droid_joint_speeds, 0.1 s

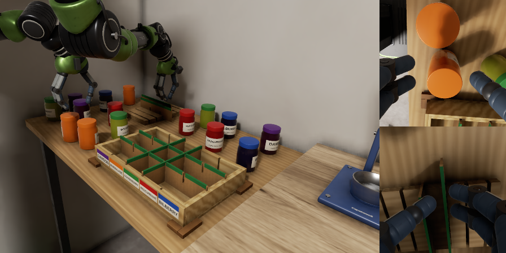R joints -30 26 68 -22 -59 -145, 622 48 108, 0 0 -100, -100 -1 0, 13, tips 0 -16 145, 12 15 146, -12 15 147. L joints -51 -28 132 -31 -78 -129, 279 71 141, 0 1 -100, 100 1 0, 56, tips 0 37 145, 12 -36 146, -12 -36 147. Torso joints 785. Base. Camera -22 -689 380, 67 63 -38, 70 -71 5

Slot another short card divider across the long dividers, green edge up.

[-0.26, 0.14, -0.38, -0.37, 0.26, 0.48, 0.89, 0.000, 0.000, 0.000, 0.000, 0.000, 0.000, 0.000, 0.000, 0.000, 0.00, 0.00, 0.00, 0.00, 0.00, 0.00, 0.55, 0.000, 0.000, 0.000, 0.000, 0.000, 0.000, 0.000, 0.000, 0.000, 0.000, 0.000, 0.000, 0.00]
